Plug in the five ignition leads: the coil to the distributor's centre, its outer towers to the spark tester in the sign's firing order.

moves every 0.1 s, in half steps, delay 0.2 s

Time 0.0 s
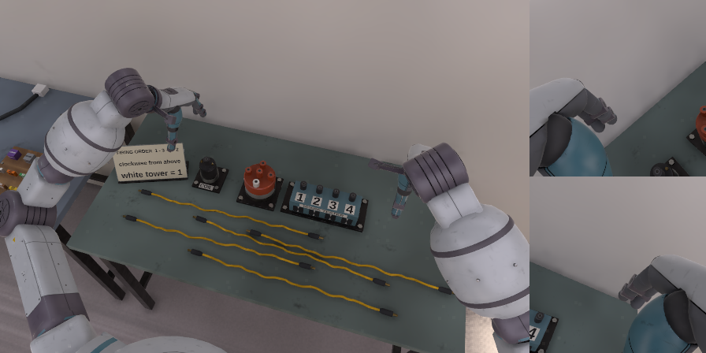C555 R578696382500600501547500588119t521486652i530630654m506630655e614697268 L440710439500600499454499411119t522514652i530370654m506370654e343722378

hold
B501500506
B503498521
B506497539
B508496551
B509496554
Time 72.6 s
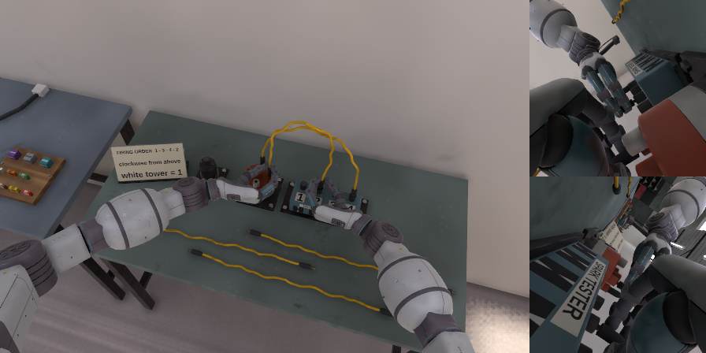C555 R539756424486500599401500486010t521542653i534574654m509570654e590712270 L497752434562500579421499562008t521456653i534425655m509429654e357719340

R505512502500488500500t504529489i498486495m499487493e496486525 L496512506498522501500t505463484i496519493m498517491
R504516505500500500500t504530488i498485495m499486493 L496516508498504501500t506460481i496520492m498519490
R499520504498516501500t505534486i497483494m499484492 L502518506500482500500
R499522503497526499500t505537484i497481493m498482491 L504520501501470502500i497521492
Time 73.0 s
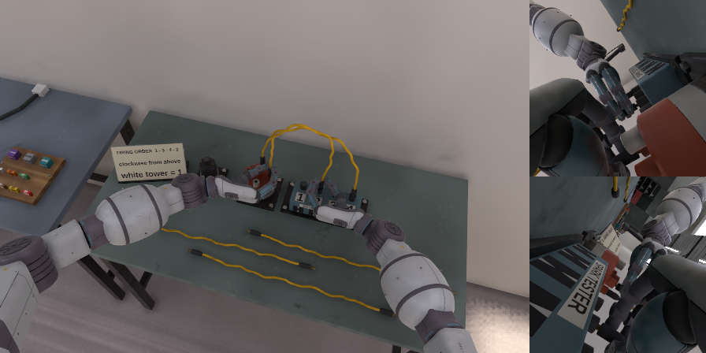C555 R539756424482499598402500482009t521543653i533574654m509570654e590710273 L497752434568499573427500568008t520455653i534426655m509429655e358716343

R502526506497524499500t506539482i497481492m498481490 L504522505499470503500
R509526507497502499500t506540482i497481492 L499524509499492503500
R513524506497484499500i497480492m497480490 L494524513499514503500e496474525
R516518509499484498500 L493522515499516503500
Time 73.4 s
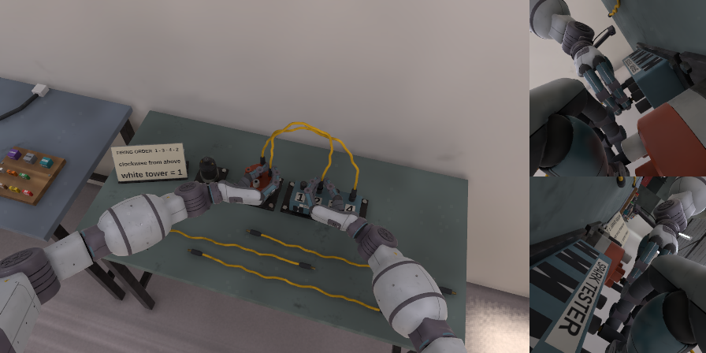C555 R539757424495499600400500495008t520543653i533573654m510570654e588715268 L497752434556499583417500556008t520455653i534426655m510428655e359724337

hold
hold
R511518507
hold
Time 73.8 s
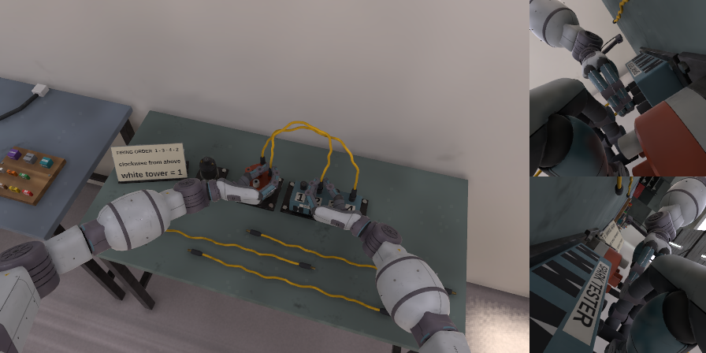C555 R539757424486499599401500486008t521543653i534572654m512570655e588713272 L497753434562498578422500562007t519455653i534426655m510428655e359720340

hold
L491522510499510503500
L485522512499522503500
L487524511498508505500
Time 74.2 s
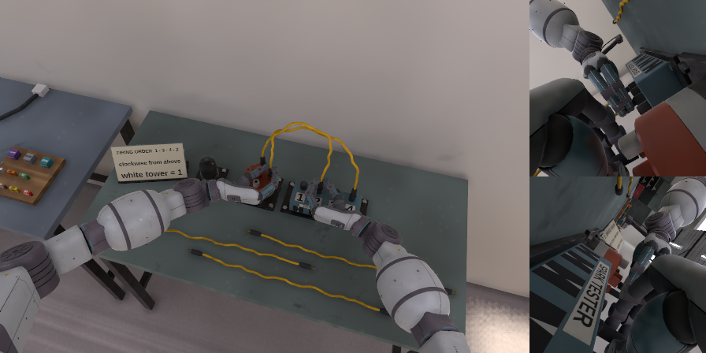C555 R539757424486499599401500486008t521543653i534572654m512570655e588713272 L497753434562498578422500562007t519455653i534426655m510428655e359720340

L493526509498484505500
L498526507499470503500
L500528511499468503500
Rt506541481 L497530516499486504500
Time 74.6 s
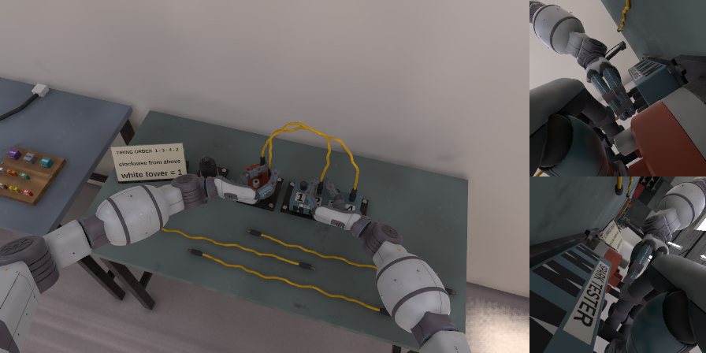C555 R539757424486499599401500486008t521543653i534573654m512570655e589713271 L496753434565499576424501565008t520454653i534425655m510428655e359718341

L495530521499510504500
L493530522499516504500
L492530518
L492528513
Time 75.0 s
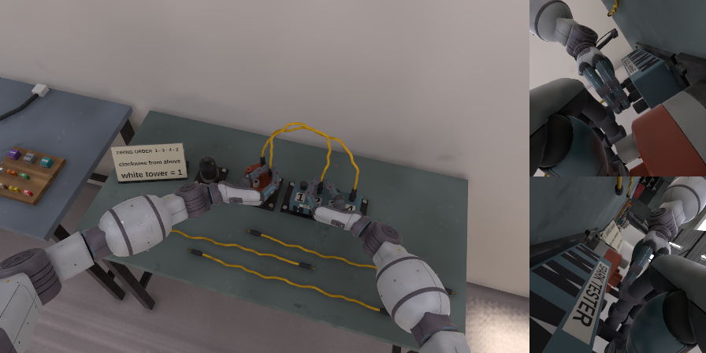C555 R539757424486499599401500486008t521543653i534573654m512570655e588713272 L497754434559498580420501560007t519454653i534425655m510428655e359722338

hold
hold
R512524509497496499500 L492534518498506505500
R514530510497494499500 L490538519498512505500
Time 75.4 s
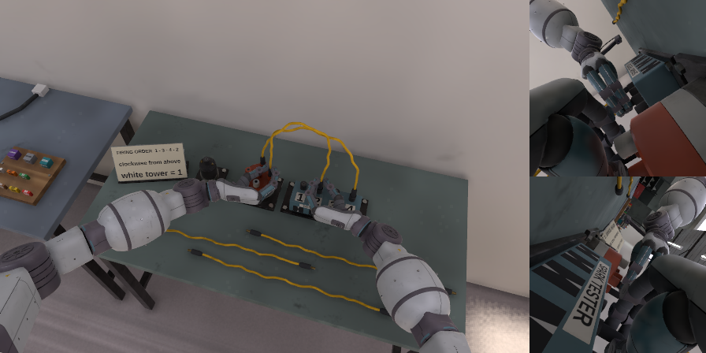C555 R539757424486499599401500486008t521544653i534573654m512570655e588713272 L496754434562498578422501562007t519454653i534425655m510427655e359720340

R514530510497500497500 L492540518499502504500
R512530509495506498500 L495538515498488505500
R512530509495506498500 L498530511498488505500
R512528509 L497522510
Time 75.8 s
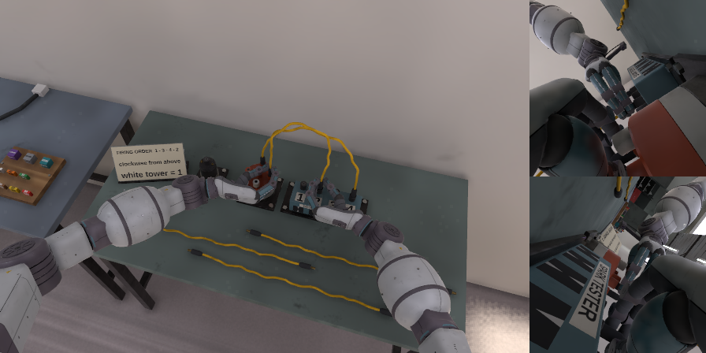C555 R539757424483498599401500483008t521544653i534573655m512570655e588712273 L496754434566498575425501566007t519453652i534424655m509427655e360719341

R506516504 L498514505
R499504498 L499508503
R499500498497502499500 L499506503
R499500498 L499504503
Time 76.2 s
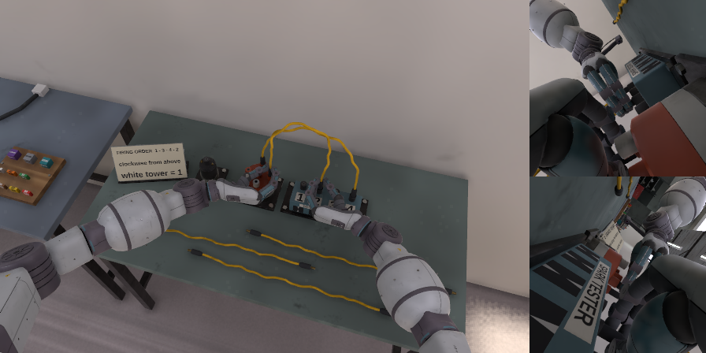C555 R539757424486499599401500486008t521543653i534573654m512570655e590712271 L496753434562499578422501562008t520453652i534424655m510427655e358720340

R499504498 L499508503
R499508498 L499512503
R499510498 L499514503
hold
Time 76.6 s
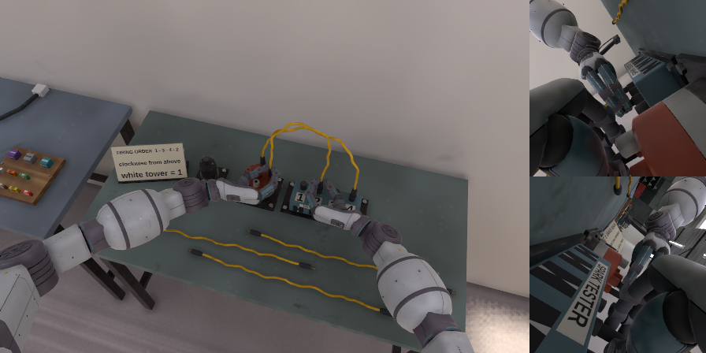C555 R539757424487500599401500487008t522543653i535573655m513570655e590712270 L496753434562499578422500562008t520453653i535424655m510427655e357720340

hold
Rt505540482m494479489 Lt506462482m497521489
Rt503531488i496485495m495484492 Lt504472488i496517493m498515492
Rt501513496i498495498m496495496 Lt502492497i498507497m499504497
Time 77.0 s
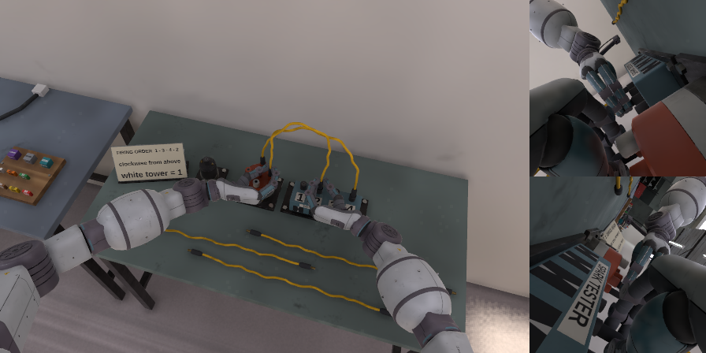C555 R539757424487500599401500487008t522543653i535573655m513570655e590712270 L496753434562499578422500562008t520453653i535424655m510427655e358720340

Rt500499500i499502500m496504499 Lt502507500i499499499m501496499
Rt501498500i500502500m498505500 Lt502508501i500498500m501495500
Rt501498500i500502500m499505500 L498512501t502509501i500499500m501495500
Lt501505501m501496500
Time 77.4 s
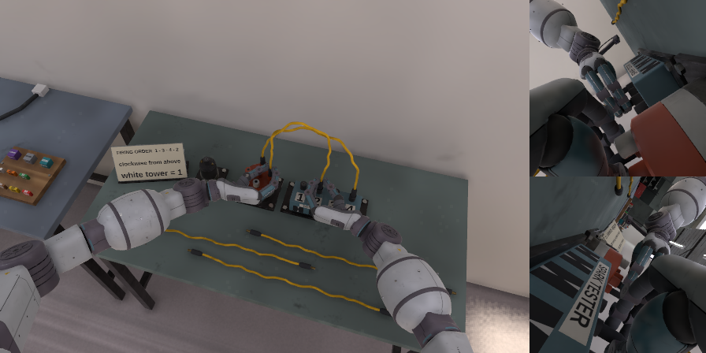C555 R539757424487500599401500487012t521542653i534575655m510572654e590712270 L497754434562499578422500562012t520456652i533423655m508425654e358720340

Rm500501500 Lt500501500m500499500
R499504498 L497504499m500501500
R501500491500500500500i500499500 L495498491i500501499
R502496482 L490492484
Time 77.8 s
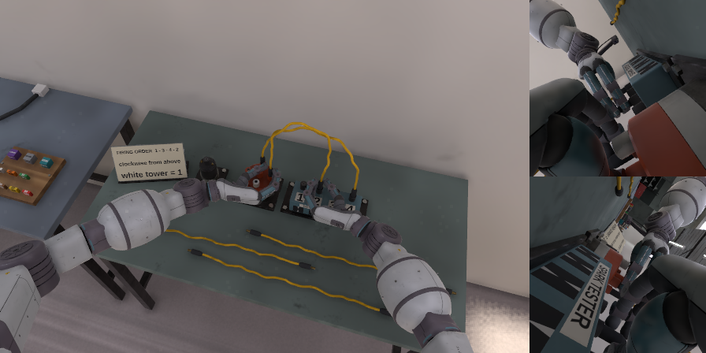C555 R539758424487500599401500487016t521540653i534576655m509576655e590712270 L496754434562500578422500562021t522463653i534421655m509421654e358720340

R503490471 L484486474i500502499
R506486462 L478484468
R506480457 L473480465
R506478457 L475478466
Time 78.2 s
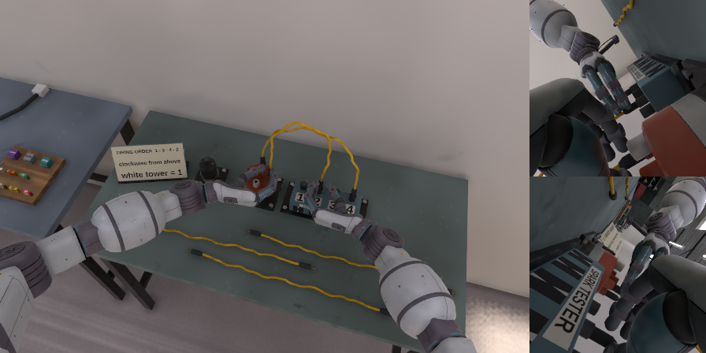C555 R539756420487500599401500487015t522540653i534575655m509576655e592711267 L494752431562500579421500562019t522462653i534422654m509422654e354719339

R503488473 L484486478
R501500491 L495500491i500500501
hold
R501504502
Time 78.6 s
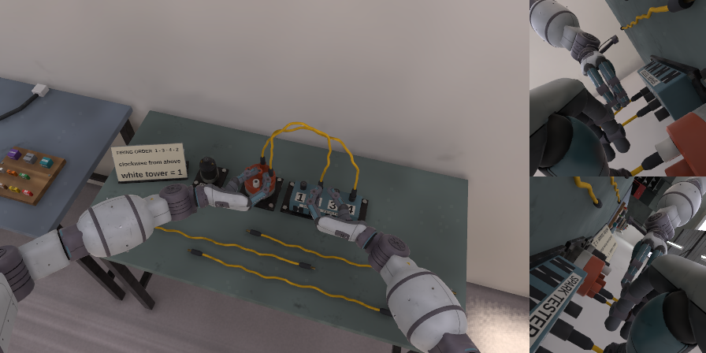C555 R540751412487500599401500487015t522540653i534575655m509576655e597709259 L489747425562500579421499562019t522462653i534423654m509422654e346717336

hold
hold
R501502497
R501502497 L499502498
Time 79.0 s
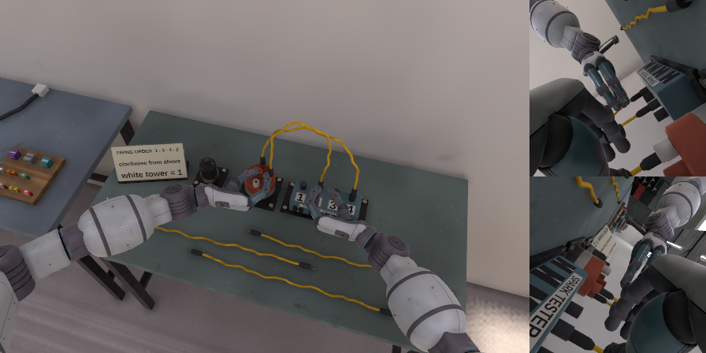C555 R540752413487500599401500487015t522540653i534575655m509576655e597709259 L490748425562500578422500562019t522462653i534423655m509422654e346717335

hold
hold
R504500486498496494500t500499500i500502500m500501500 L498500488502508506500i500499500m500499500e488466519
R508498469495490487500t500498500i500503500m500503500 L494498477503520514500e479438535
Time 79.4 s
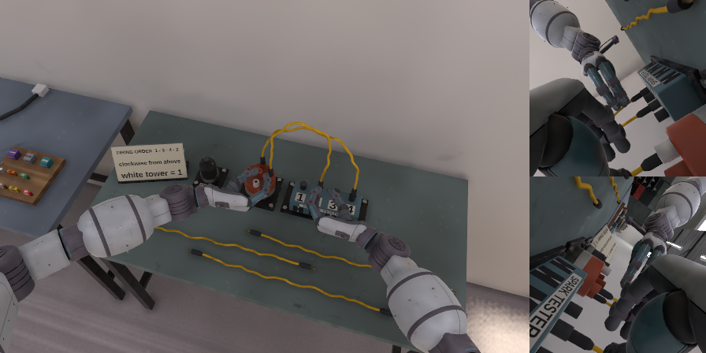C555 R540752412487500599401500487015t522540653i534575655m509576655e597709259 L489748425562500578422500562019t522462653i534423655m509422654e346717335

R517490464494486483500i500503500 L489494474504526518500e478420546
R521492463491484482500t500498500 L491498474502530523500e486412550
R525488463491484480500 L492494477502530525500e495408551
R530480464490484478500 L495490480501530525500e504406552
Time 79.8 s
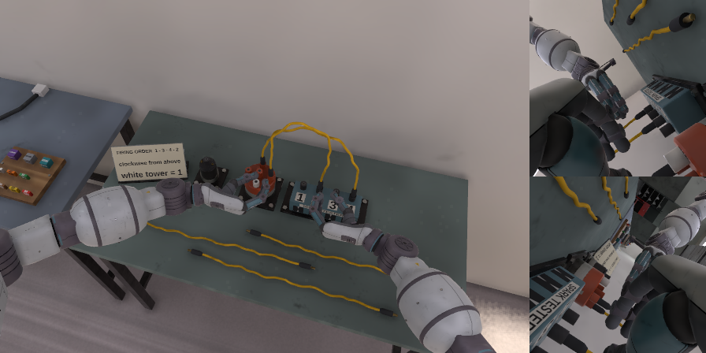C555 R542750406480505598403509479019t521539653i534578655m509578655e602702257 L489747420572504569431491572020t522462653i534422655m509421654e343707341

R535482462488482479500 L494494479499530526500
R538482463486482478500e530420500 L495492480499530528500
R542480464486482478500e525422499 L498488482497530529500
R544482463486484478500 L500488481496530529500
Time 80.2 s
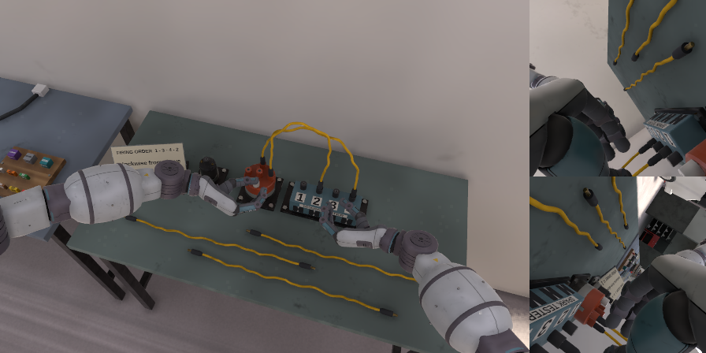C555 R548747398470516594408522467021t521538653i534578655m509579655e609687255 L488746414584517552451480585020t522462653i534422655m509421654e342689351

R546490462484484478500 L501492480496528531500
R549490464483482476500 L502492482496526531500
R553492464481482477500 L503494484494524532500
R557496463479482478500 L505496483494524532500
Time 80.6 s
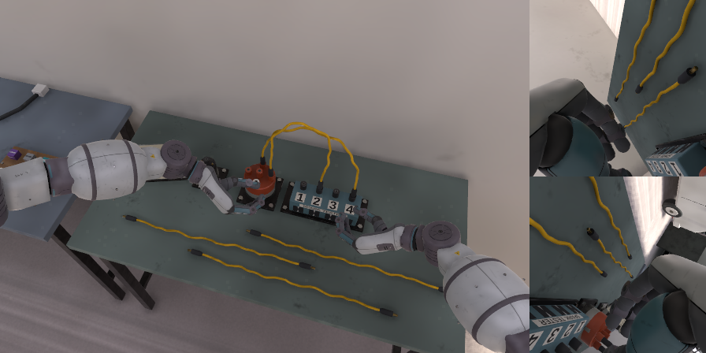C555 R557744389463531588417532454021t521538653i534578655m509579655e614673253 L488744409587535534474473593020t522462653i534422655m509421654e348673359

R559498464479484478500 L507498483493522534500
R559500464479484476500 L507500485493520534500
R561508463476484475500e501464515 L509506484493520534500
R564514464476484475500e497468522 L511514483494518536500
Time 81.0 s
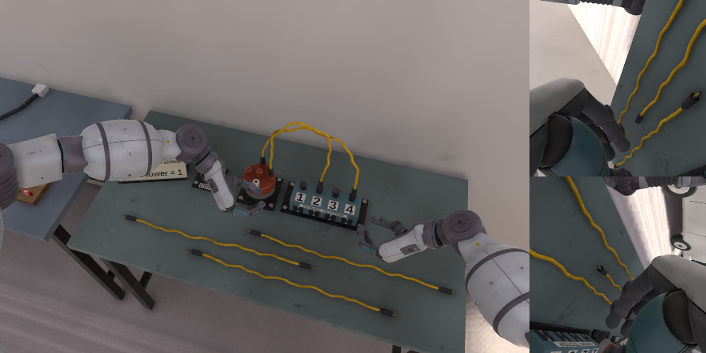C555 R569744381459549577429537440021t521538653i534578655m509579655e616664252 L489744404581555518496474596020t522462653i534422655m509421654e358661366

R566522466474484475500e494476525 L512520485494516536500
R564526466474484475500e494482530 L512526487494514536500
R564534466472486474500 L514536485494512536500
R563538469472488474500 L516540486494510536500e598486514
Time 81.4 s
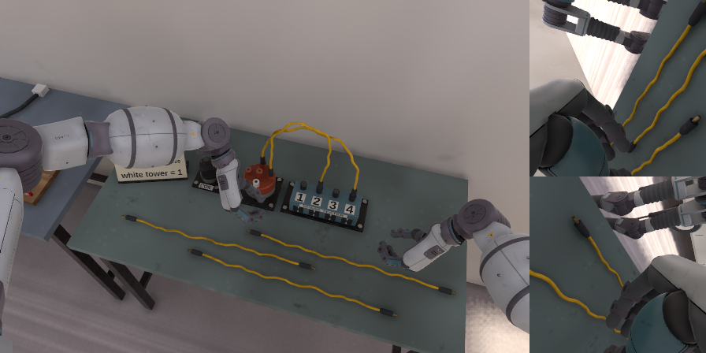C555 R585749371462570560446536424021t521538653i534578655m509579655e615657257 L491749400564577504516481597020t522462653i534422655m509421654e378651372

R563536473472490474500 L515536488496508536500
R561540474470490475500 L514540486496508537500
R555544476468490475500 L512544487498506537500
R553542481470492475500 L516542492499504534500
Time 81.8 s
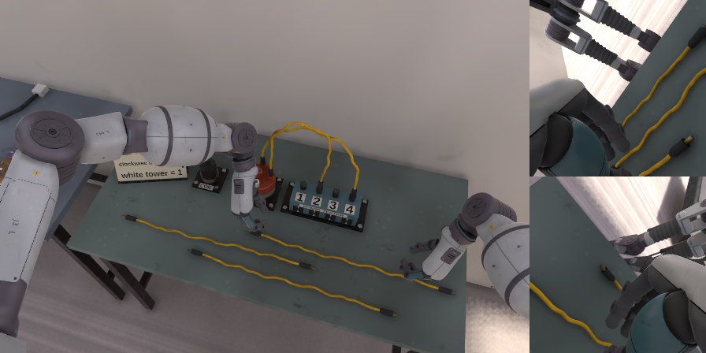C555 R597757364470585544457529415021t521538653i534578655m509579655e614656262 L492757397545589498526489596020t522462653i534422655m509421654e394650374

R550538484470494475500 L515540495501504533500e585528493
R546536486470494475500 L514538493501502533500e574540488
R538532488470496475500 L513530495504500530500e564542488
R531524493472498476500 L512522498506500528500e555538487
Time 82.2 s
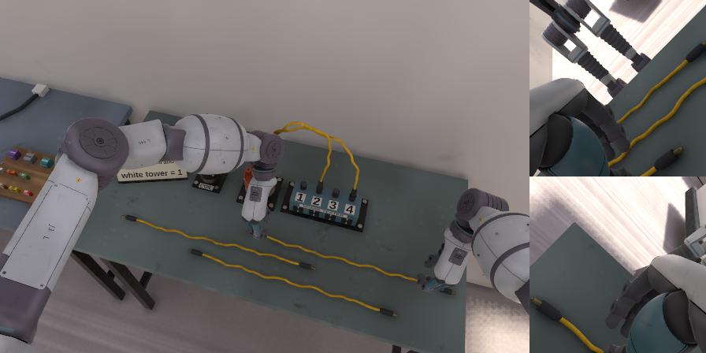C555 R609766358484596522465515407021t521538653i534578655m509579655e609658274 L494766395521598496531497595020t522462653i534422655m509421654e413654373

R523516498476498481500 L508518497504500524500e547532488
R516512498482498485500 L507514495502500518500e536524489
R509504501490500491500 L504504501503500509500e520510495
R503502501496500495500
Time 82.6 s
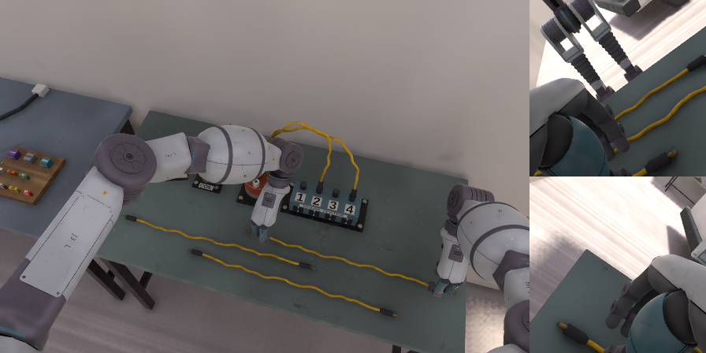C555 R616771356497600503468502405021t521538653i534578655m509579655e602661286 L496771394502600499531500595020t522462653i534422655m509421654e425662370

hold
hold
R498500501
hold
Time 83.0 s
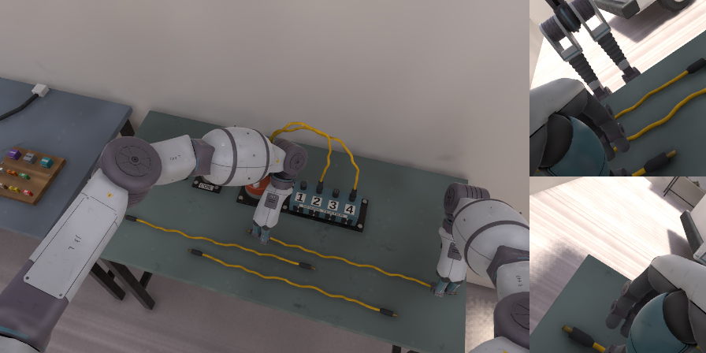C555 R616771355500600500468500405021t521538653i534578655m509579655e599662290 L496771394500600500531500595020t522462653i534422655m509421654e427663369

hold
L501500502
hold
hold
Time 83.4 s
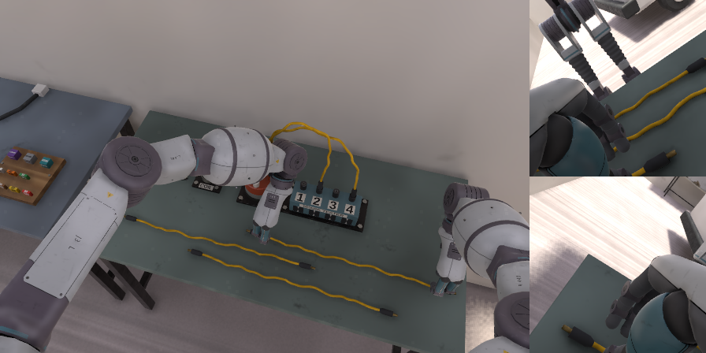C555 R616771356500600500468500405021t521538653i534578655m509579655e600662290 L496771394500600500531500595020t522462653i534422655m509421654e427663369

hold
R519518493 L481518507e481524500
R534536488499502503500 L462536513e468540501
R530546489 L464546513
R516540498 L482538509
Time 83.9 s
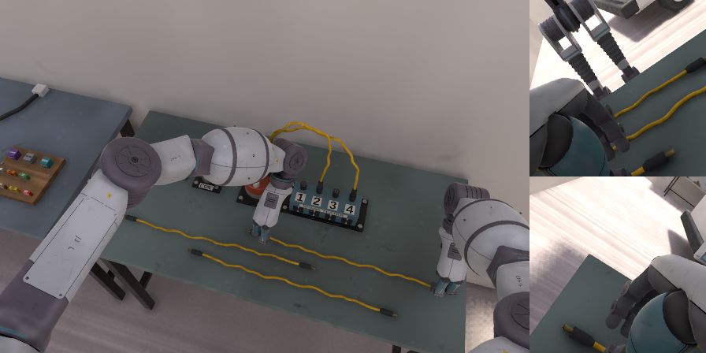C555 R618772355500600501469501405021t521537653i534578655m509579655e599663290 L495772395500600500531500595020t522462653i534422655m509421654e426665369

R508532499 L492532503
R501528497 L497530497
R499516498 L502514499
Lt500501500
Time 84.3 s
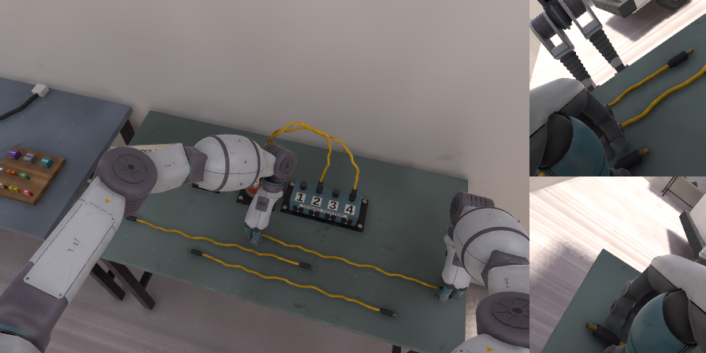C555 R622781354499600500467499405021t521538653i534578655m509579655e596670292 L489781397500600500531500595020t522462653i534422655m509421654e424672368

hold
hold
R502502499
R504498501
